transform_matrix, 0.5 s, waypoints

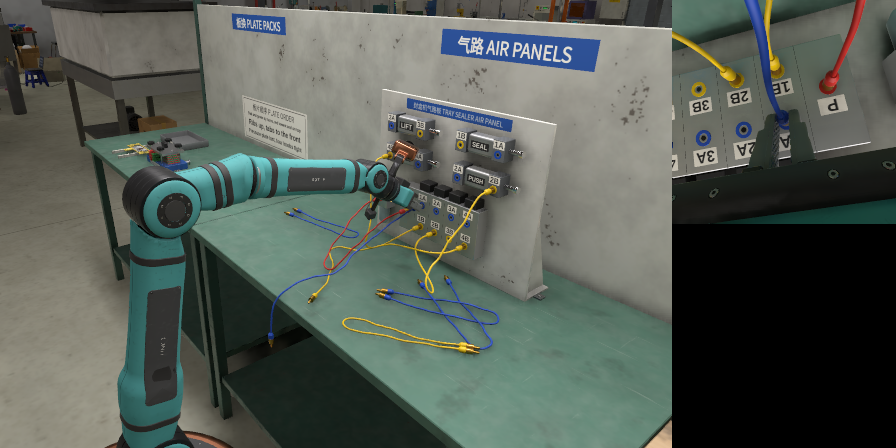R 817 332 1029, 76 31 -57, -37 93 0, 12. Base. Camera 214 -944 1597, 25 88 -41, 96 -28 0
matrix: -0.531 -0.373 0.761 0.817 -0.211 0.928 0.307 0.332 -0.821 0.002 -0.571 1.029; gripper: 0.012
base: 0.000 0.000 0.000

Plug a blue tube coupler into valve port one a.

matrix: -0.525 -0.373 0.765 0.822 -0.209 0.928 0.309 0.335 -0.825 0.002 -0.565 1.029; gripper: 0.000
